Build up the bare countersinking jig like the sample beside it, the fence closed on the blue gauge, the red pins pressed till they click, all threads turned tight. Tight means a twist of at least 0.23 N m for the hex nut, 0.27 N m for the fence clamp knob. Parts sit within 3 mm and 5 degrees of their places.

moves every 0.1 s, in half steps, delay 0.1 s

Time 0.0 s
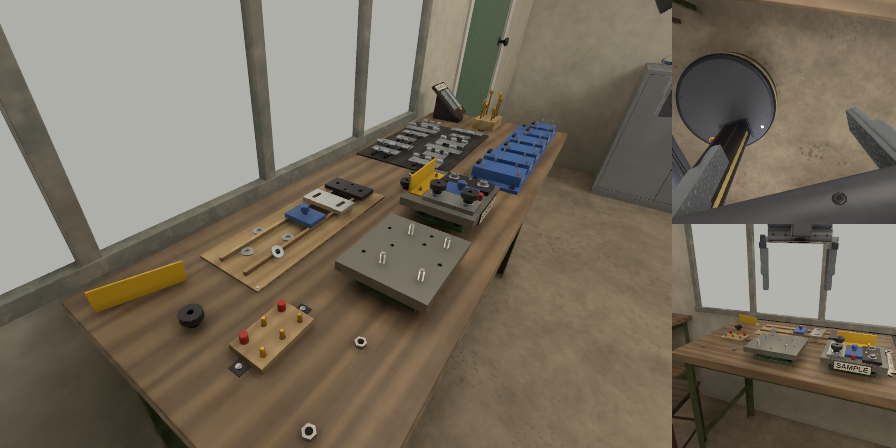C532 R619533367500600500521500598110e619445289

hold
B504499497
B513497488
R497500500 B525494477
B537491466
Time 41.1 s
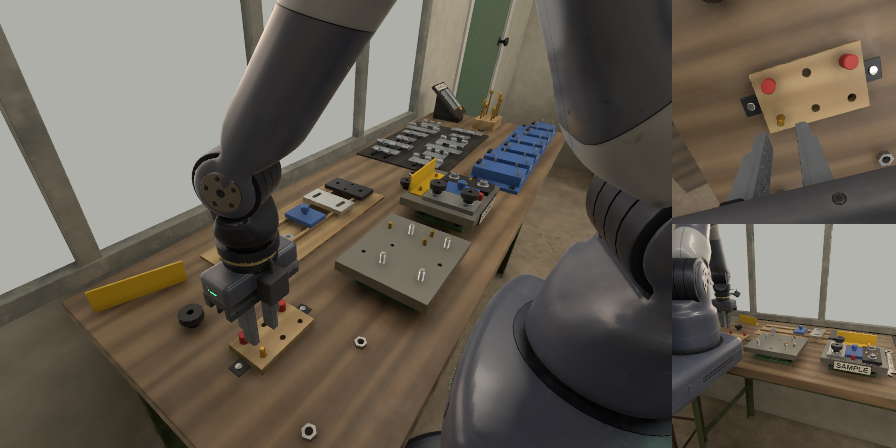C532 R475596329500600500559500581024e514462321

hold
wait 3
R501500501
hold
hold
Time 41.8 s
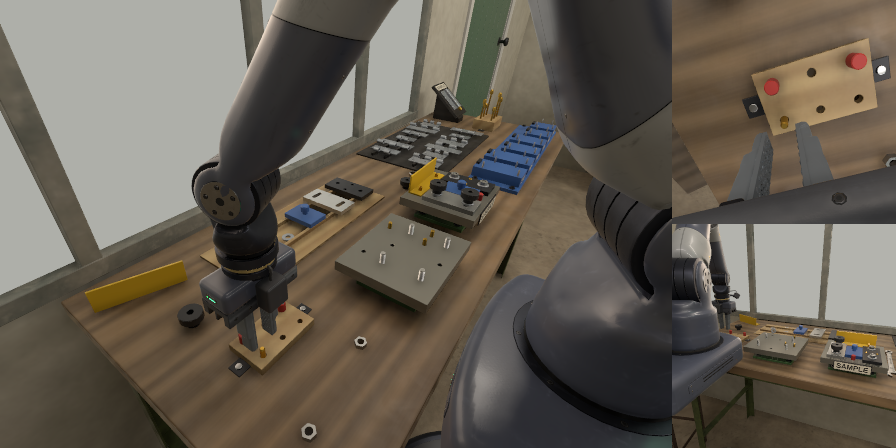C532 R475597329500600500559500581024e512463321

R501498501
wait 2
R501510501
R501522501
R501526501
R503522500
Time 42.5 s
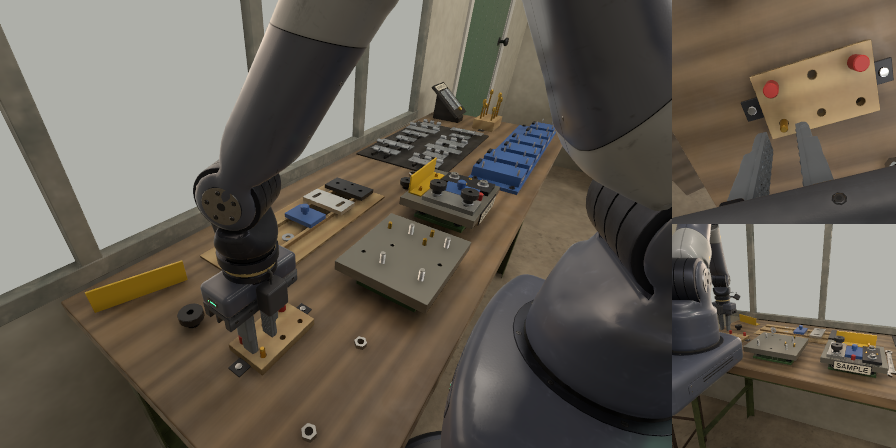C532 R475599329500600500559500581024e511465322

R503518500
R503518500
R501514501
R501508501
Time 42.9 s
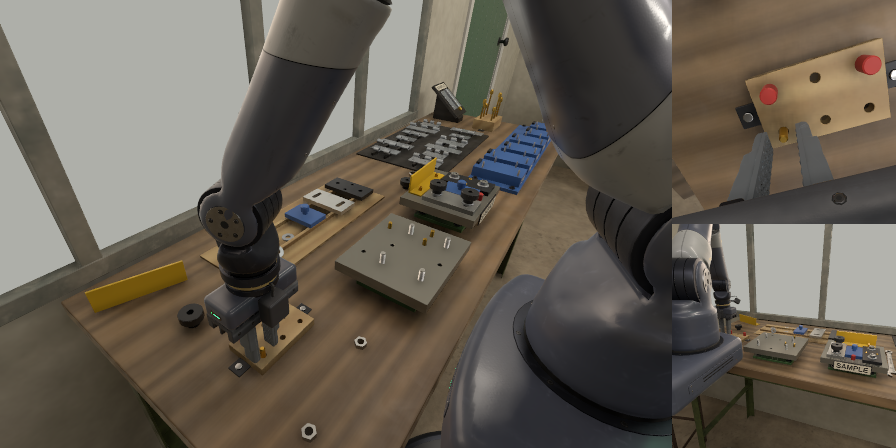C532 R475604329500600500559500581024e507468323

hold
R503500500
R503500500500498500476
hold
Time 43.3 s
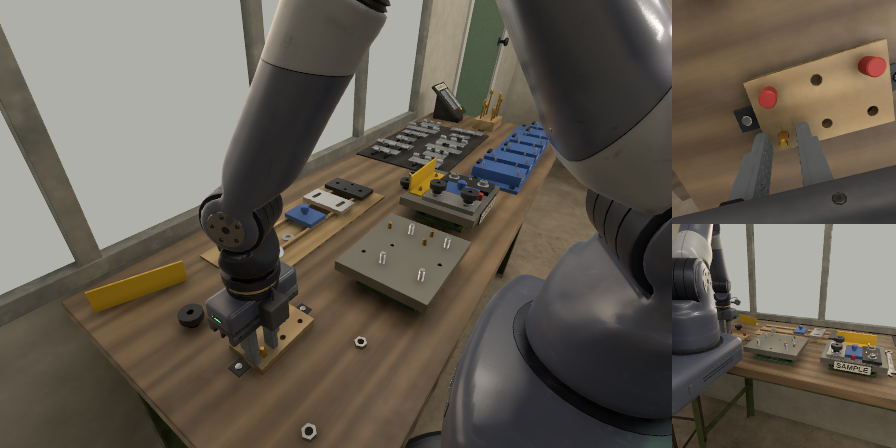C532 R475605329500600500559500581024e506469323

hold
hold
hold
hold
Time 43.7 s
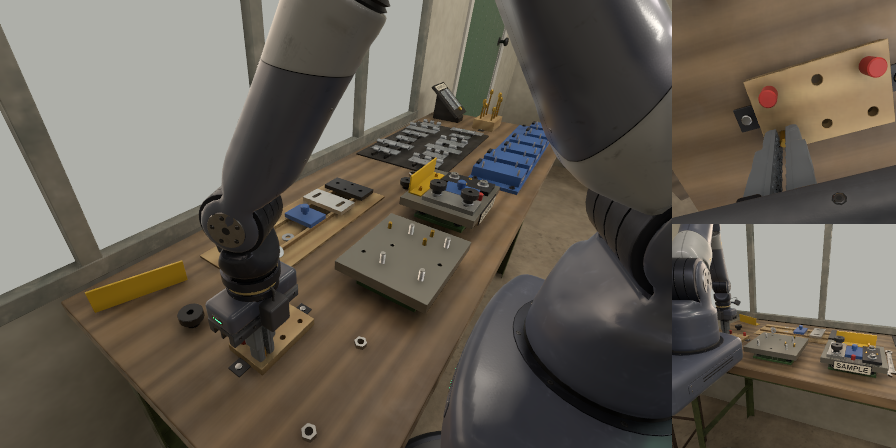C532 R475605329500600500558500581007e506469323

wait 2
R501474501
R506448506
R523436528
R542438554
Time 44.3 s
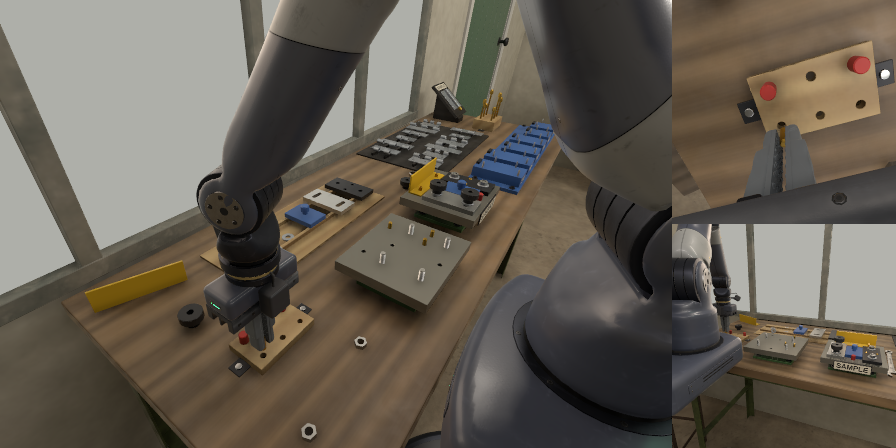C532 R476598330500600500558500581006e510465322

R558448572
R564462580
R570472586
R571478587
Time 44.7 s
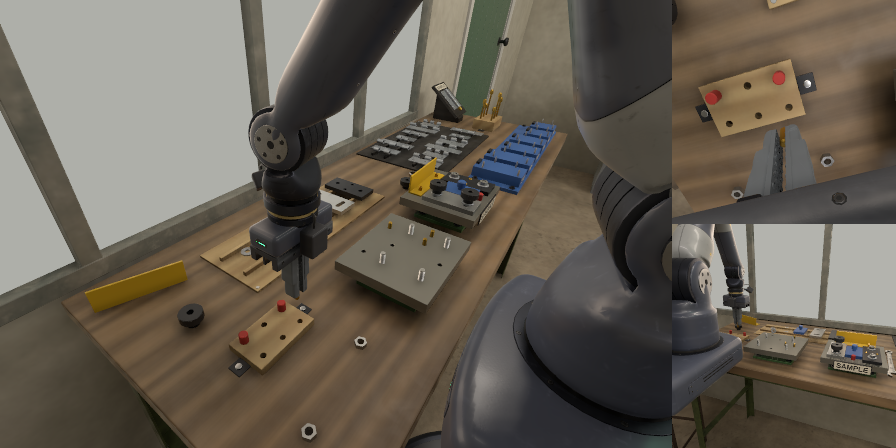C532 R488588346500600499558501581006e524457329

R569482587
R569486587
R570492586
R569498585
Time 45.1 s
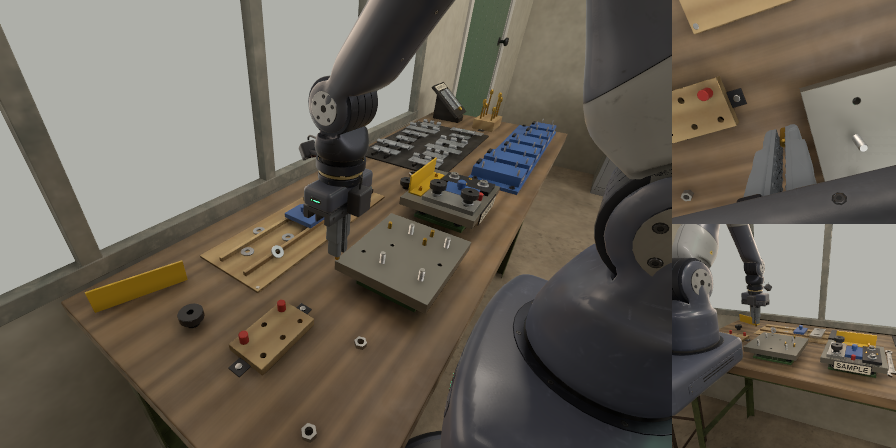C532 R503585365500600499558501581006e535454337

R555506569
R539516549
R519516526
R506510508
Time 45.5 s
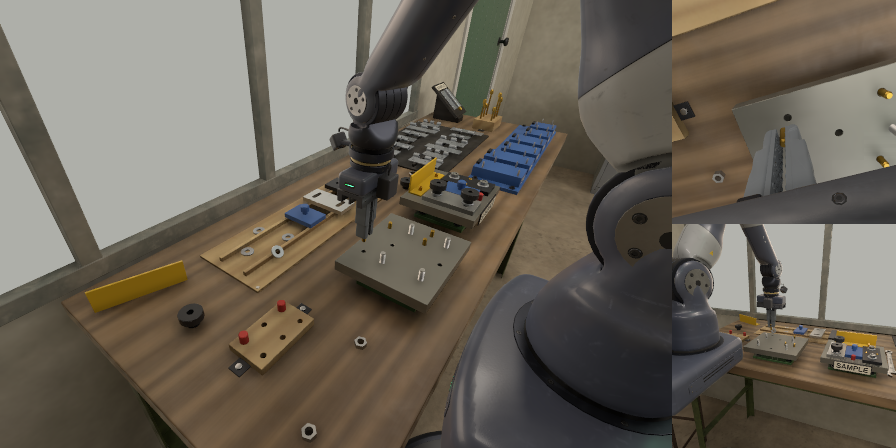C532 R514587378500600499558501581006e540455345

R500504500
hold
hold
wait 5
R500508497
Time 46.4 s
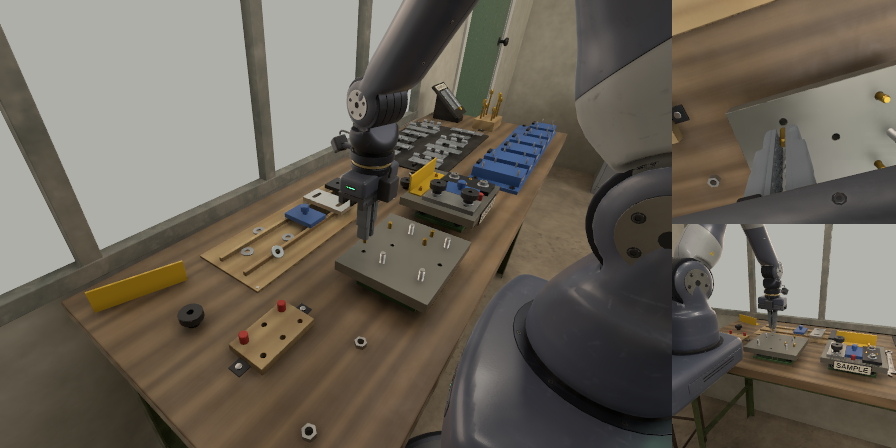C532 R514588378500600500558500581006e540456347

R500514497
R500516500
R500514500
R500514500
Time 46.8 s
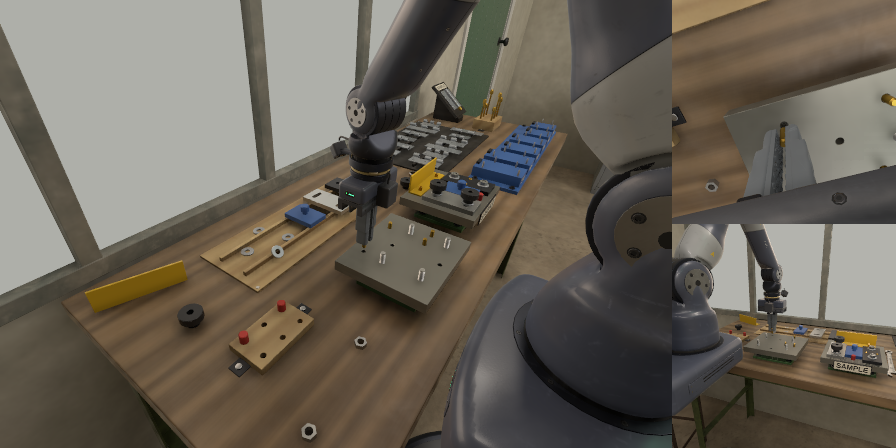C532 R513591378500600499558500581006e538457348

R501512499
R501510499
R501510499
R501510499
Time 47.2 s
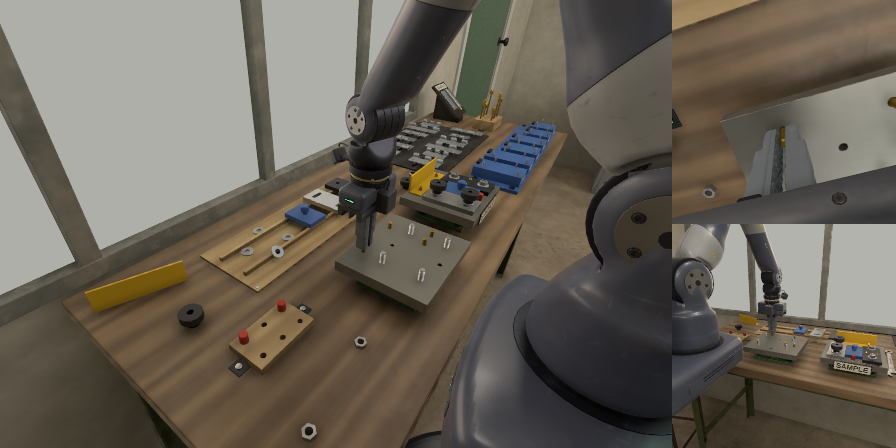C532 R513593378500600500558500581006e537459350

R501512499
hold
hold
R501506499
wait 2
R501504499
R501502499500500500510
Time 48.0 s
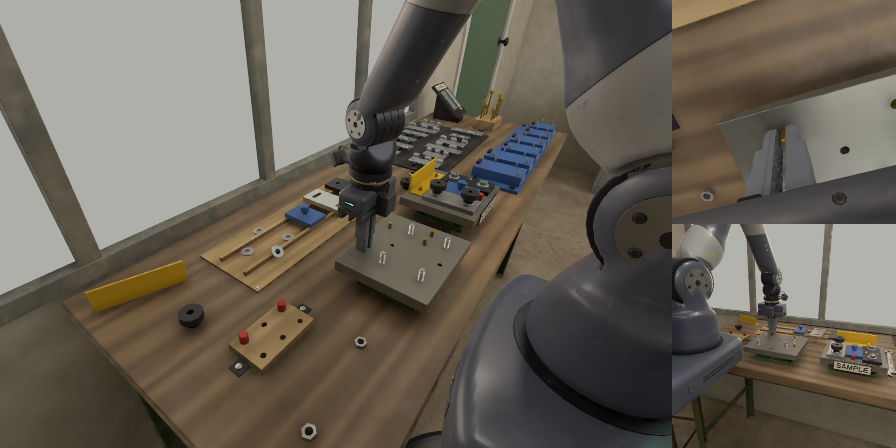C532 R513594378500600500558500581006e536459351

R501500499
hold
hold
R500496500
